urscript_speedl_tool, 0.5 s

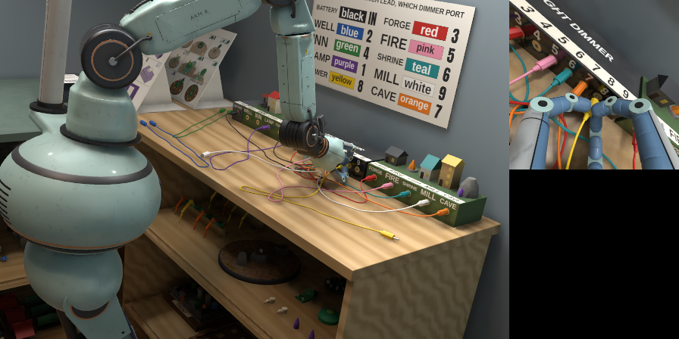R 298 504 1489, 59 48 65, 76 -7 -65, 6, tips 0 -13 134, 4 2 129, -11 9 134. Base. Camera 539, 4 34 94, 99 -11 0

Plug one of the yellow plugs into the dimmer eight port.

speedl(in_tool([0.002, -0.001, 0.004, 0.00, 0.00, 0.00]), a=5)
rq_move(255)
set_thumb([0.000, 0.000, 0.000])
set_index([0.000, 0.000, 0.000])
set_middle([0.000, 0.000, 0.000])
set_base([0.000, 0.000, 0.000])
